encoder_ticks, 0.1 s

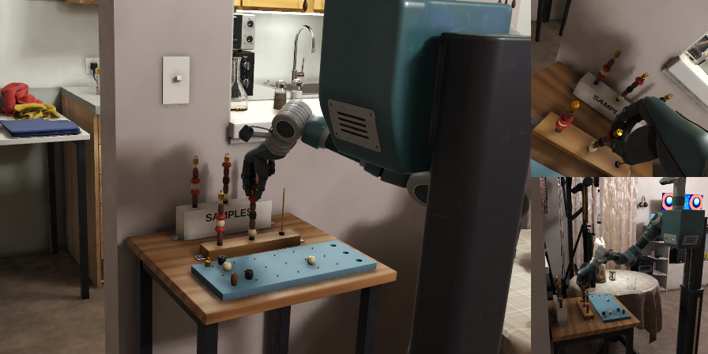R joints 32 22 -38 96 12 -76 39, 604 -74 144, 5 0 -100, 100 1 5, 5, tips 15 38 124, 25 62 126, 6 53 123, -10 43 56, -22 42 51. Torso joints 837. Base. Camera -636 640 574, 83 -49 -26, -50 -86 5
2411,2294,1610,3142,2186,1182,2487,5,15,38,124,25,62,126,6,53,123,-10,43,56,-22,42,51,837,0,0,2048

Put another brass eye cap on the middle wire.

2411,2294,1610,3141,2186,1183,2487,13,15,35,124,24,66,125,6,59,124,-10,43,56,-22,42,51,837,0,0,2048
